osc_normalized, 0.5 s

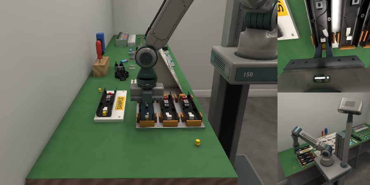R 287 -451 39, 0 0 -100, -2 100 0, 12. Base. Camera 995 -457 446, -91 -3 -40, -2 100 -1

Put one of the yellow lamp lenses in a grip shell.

[-0.007, -0.001, -0.016, 0.000, 0.000, 0.000, 0.52, 0.000, 0.000, 0.000]
